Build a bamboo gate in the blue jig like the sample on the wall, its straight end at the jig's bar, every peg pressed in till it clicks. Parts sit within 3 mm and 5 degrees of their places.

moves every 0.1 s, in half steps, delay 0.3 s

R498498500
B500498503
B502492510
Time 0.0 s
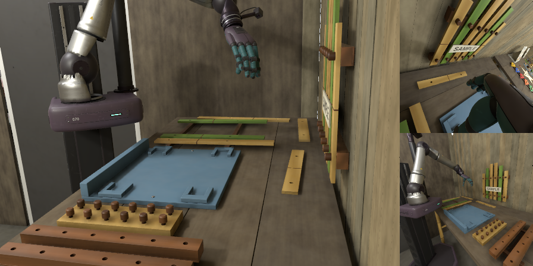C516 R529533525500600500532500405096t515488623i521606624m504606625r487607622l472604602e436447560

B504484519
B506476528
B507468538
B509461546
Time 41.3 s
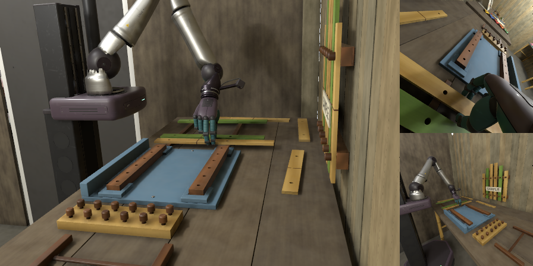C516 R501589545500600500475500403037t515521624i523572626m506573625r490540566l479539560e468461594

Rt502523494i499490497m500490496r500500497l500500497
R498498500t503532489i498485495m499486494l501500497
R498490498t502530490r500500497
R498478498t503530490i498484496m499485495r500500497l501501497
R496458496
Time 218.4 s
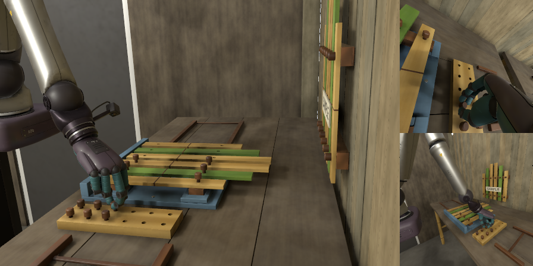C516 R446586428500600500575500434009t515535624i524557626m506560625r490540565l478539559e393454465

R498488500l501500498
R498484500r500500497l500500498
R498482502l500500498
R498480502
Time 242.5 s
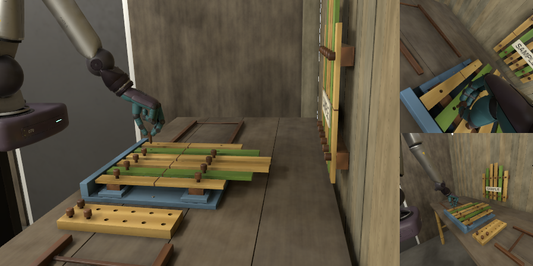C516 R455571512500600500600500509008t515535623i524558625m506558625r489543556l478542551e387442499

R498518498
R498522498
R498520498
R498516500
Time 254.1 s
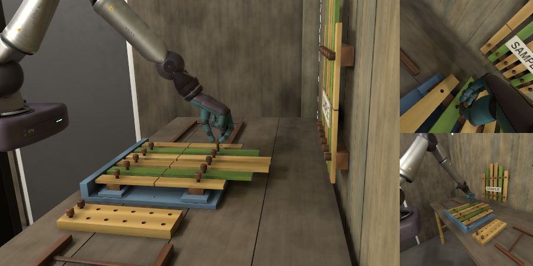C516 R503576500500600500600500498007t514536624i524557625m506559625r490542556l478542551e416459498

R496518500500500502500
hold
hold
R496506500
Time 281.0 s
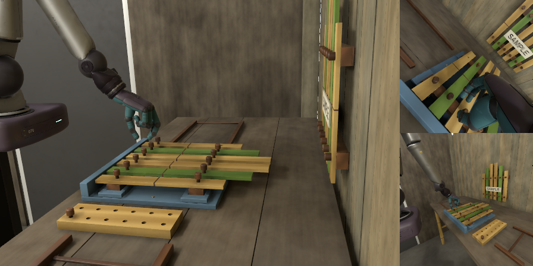C516 R450572502500600500600500497023t515528624i524566625m506566626r490540566l479539560e384441498

R452498361498540500500
R452498361498540502500
R451498363498540502500
R451500363500542500500
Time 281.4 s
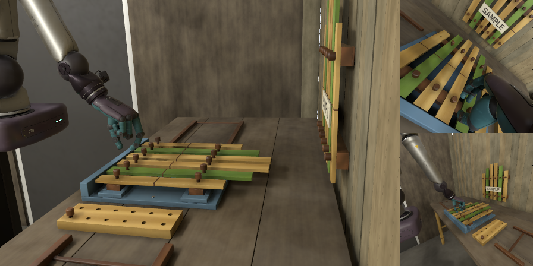C516 R443572479501600501596500473023t515528624i524566625m506566626r490540566l479539560e379441492

R451500363500542500500
R451498363500542500500
R453498366498540500500
R456500376498538500500
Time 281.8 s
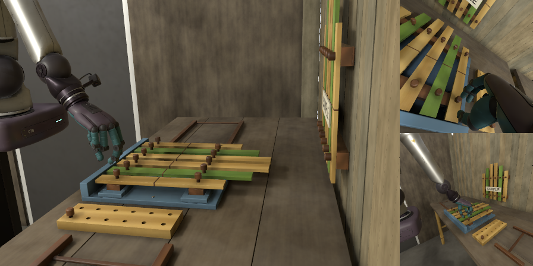C516 R436572459500600500589500454023t515528624i524566625m506566626r490540566l479539560e376441486

R461504389498534500500
R468516412500526500500
R475528435500520502500
R485542458
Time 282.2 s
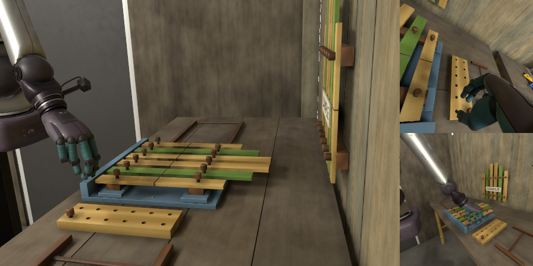C516 R429572437501600500575500434023t515528624i524566625m506566626r490540566l479539560e375442480

R493548477498508500500
R495552489
R496548496
R498538500
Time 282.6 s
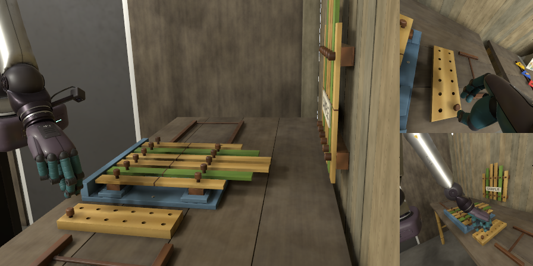C516 R424577424500600501566501425023t515528624i524566625m506566626r490540566l479539560e378445472

R498524502
R498512502
hold
hold
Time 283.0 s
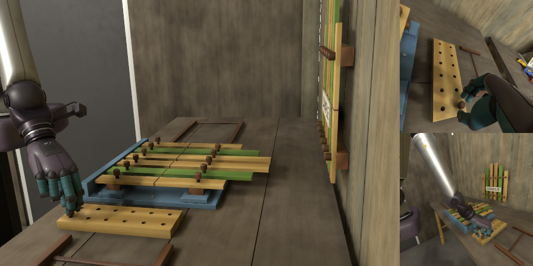C516 R424584423500600500565500424023t515528624i524566625m506566626r490540566l479539560e385450466

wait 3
R500498502
hold
R500500502
R500500502
hold
hold
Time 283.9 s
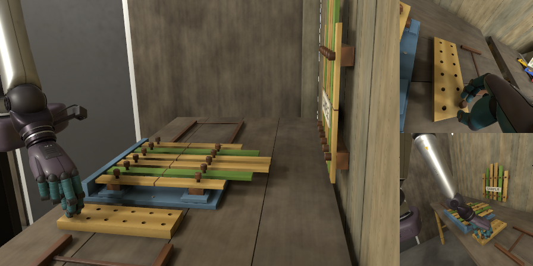C516 R424586423500600500565500424023t515528624i524566625m506566626r490540566l479539560e386451465

Rt500505500i500496500m500494500
hold
Rm500494499
Rt500504500i499496500m500494499
Rt500504500i500496500m500495500
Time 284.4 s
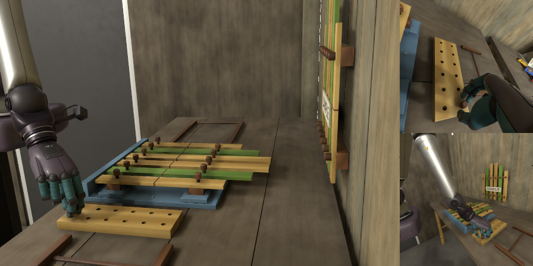C516 R424586423500600500565500424019t515530624i524565625m507563626r490540566l479539560e386451465

Rt500502500i500496500m500500501
Rt500499500i500496500m500501500
Ri500496500
Rt500504499i499500500m500496499
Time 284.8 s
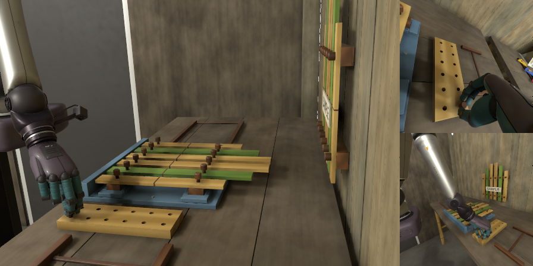C516 R424586423500600500565500424011t515533625i524560625m507558626r490540566l479539560e386451465

Rt501511497i499499499m499494498r500501498l500500499
Rr500500497l500500497
Ri499497499
R498496502i499496499m500495498r500500497
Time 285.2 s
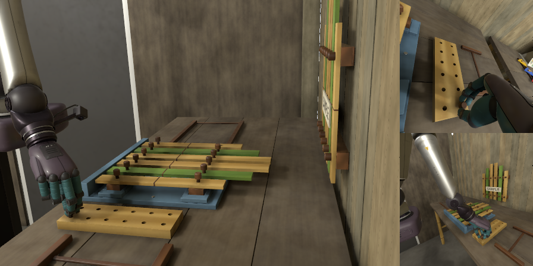C516 R424586423500600500565500424010t515533625i524558625m507558626r490540566l479539560e386451465

R498490502r500500497l501501498
R498484502t500509497m500494497l501501498
R498482500r500500497l501501498
R498480500i500496498l500500498
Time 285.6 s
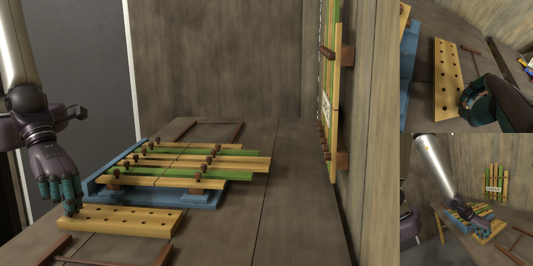C516 R424586423500600500565500424008t516535624i523559625m506558626r490540562l479539557e386451465

R498476500t499509497i500495498r500501497l500500498
R498468502l500500498
R498460502t499510497i499496499m500494497r500501498l500501498
R500448502
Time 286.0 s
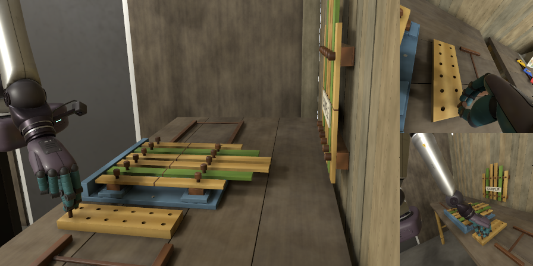C516 R424583423500600500565500424008t516535624i524558625m506557625r490540559l479540554e384450467

R502438504500498500500m500493497r499501499l500501499
R511436513500496500500t500511497l500501499
R521444527500492500500r500501499
R535462542500488500500
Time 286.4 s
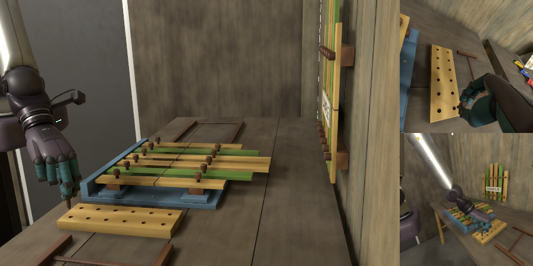C516 R424576423500600500565500424008t515535624i524558625m506558625r490541557l478541552e380446472

R548480556502484500500r500501499
R562492570502480500500i499495498m499492496
R575496581500476500500t500511496
R586498593500472500500
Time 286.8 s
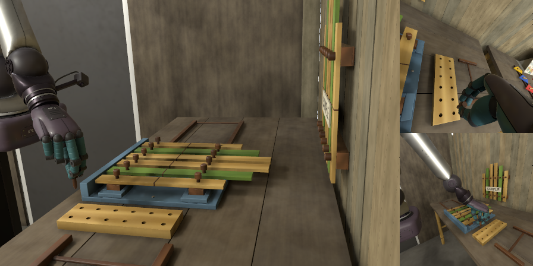C516 R428567428501600500568499427008t515535624i524558625m506558626r490542556l478542551e374442480

R591498601500470500500
R593500603500468500500
R594500606500468500500
R594500606500468500500
